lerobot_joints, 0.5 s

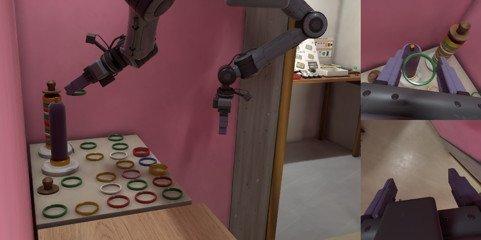R joints -55 9 -12 118 10 -63 6, 80 -215 39, 0 0 -100, 0 -100 0, 94. L joints 58 56 -108 119 27 -60 -105, 504 208 261, 82 -2 -57, -3 -100 0, 58. Torso joints 615. Base. Camera 28 1309 519, 14 -95 -29, -99 -15 3
{"right_j1.pos": -54.8, "right_j2.pos": 9.4, "right_j3.pos": -12.3, "right_j4.pos": 118.2, "right_j5.pos": 10.3, "right_j6.pos": -62.6, "right_j7.pos": 5.5, "right_grip.pos": 100, "left_j1.pos": 57.8, "left_j2.pos": 56.1, "left_j3.pos": -108.5, "left_j4.pos": 119.3, "left_j5.pos": 26.7, "left_j6.pos": -60.1, "left_j7.pos": -104.6, "left_grip.pos": 62, "t1.pos": 614.9, "forward.pos": 0.0, "left.pos": 0.0, "turn_left.pos": 0.0}

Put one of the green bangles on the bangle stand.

{"right_j1.pos": -54.7, "right_j2.pos": 9.4, "right_j3.pos": -12.4, "right_j4.pos": 118.2, "right_j5.pos": 10.5, "right_j6.pos": -62.6, "right_j7.pos": 5.5, "right_grip.pos": 100, "left_j1.pos": 57.5, "left_j2.pos": 55.2, "left_j3.pos": -98.9, "left_j4.pos": 111.8, "left_j5.pos": 8.3, "left_j6.pos": -56.6, "left_j7.pos": -91.9, "left_grip.pos": 57, "t1.pos": 614.9, "forward.pos": -0.1, "left.pos": 0.1, "turn_left.pos": 0.0}
